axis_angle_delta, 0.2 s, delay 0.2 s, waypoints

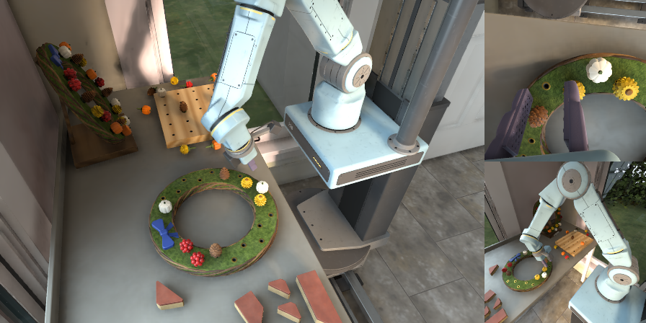R 403 163 98, -37 -13 -92, -29 96 -2, 36. Base. Camera 644 758 724, -25 -68 -69, -94 34 0

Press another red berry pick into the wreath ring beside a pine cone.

position: 0.4 -11.2 0.5; rotation: 0.10 -0.90 -0.43 9.8
base: 0.0 0.0 0.0
